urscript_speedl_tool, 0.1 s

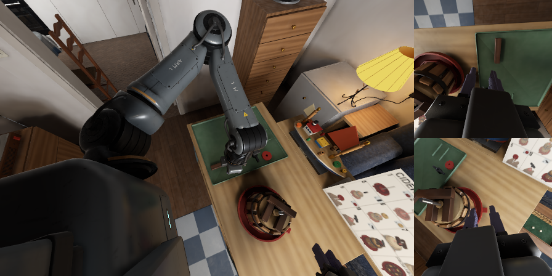R 384 577 -139, 26 79 56, 90 0 -43, 30. L 99 617 159, 0 100 0, -12 0 99, 32. Base. Camera 824, 0 90 44, 100 0 0

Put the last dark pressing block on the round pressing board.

speedl(in_tool([0.000, 0.000, 0.000, 0.00, 0.00, 0.00]), a=5) # right
rq_move(174) # right
speedl(in_tool([0.110, 0.138, 0.205, 0.01, 0.00, -0.62]), a=5) # left
rq_move(147) # left
set_base([0.000, 0.000, 0.00])
